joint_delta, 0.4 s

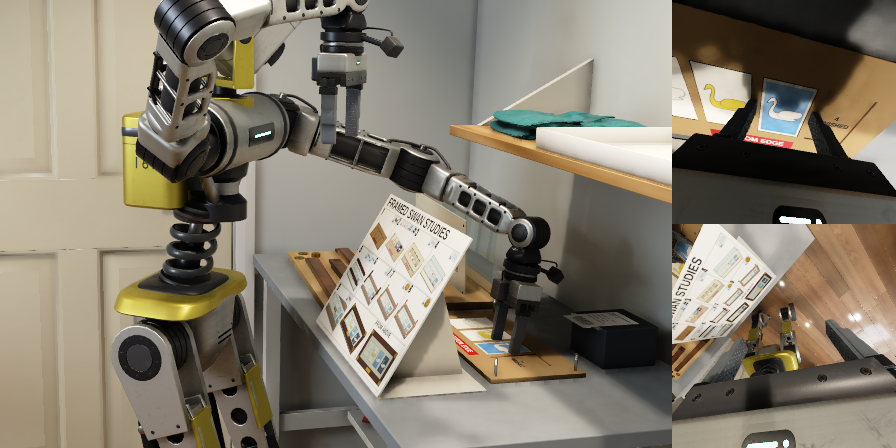R joints 147 44 -107 114 -44 97 -113, 303 -157 435, 0 0 -100, 0 -100 0, 110. L joints 71 24 -91 53 89 -78 -121, 535 185 23, -13 -8 -99, 52 -86 0, 72. Torso joints 452. Base. Camera 743 -1606 600, -29 94 -20, 95 30 3

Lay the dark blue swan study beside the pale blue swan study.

R501498501499501501501500 L531582480620489518535500 B500500500
